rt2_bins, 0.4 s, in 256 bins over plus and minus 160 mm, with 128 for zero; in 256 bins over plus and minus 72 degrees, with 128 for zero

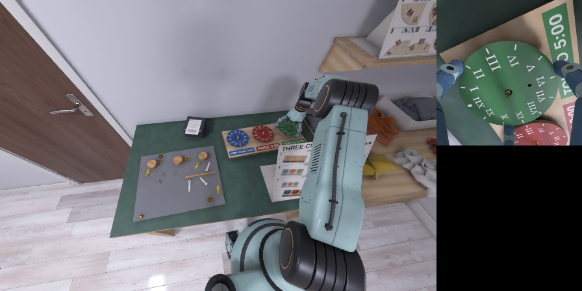R 568 -299 65, 0 0 -100, -67 74 0, 125, tips 0 -72 147, 61 35 147, -60 35 147. Base. Head -7 56. Camera 40 201 734, 56 -7 -83, -13 -99 0

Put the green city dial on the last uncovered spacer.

0 128 128 123 128 128 128 57 128 128 128 128 128 128 128 128 128 128 128 128 128 128
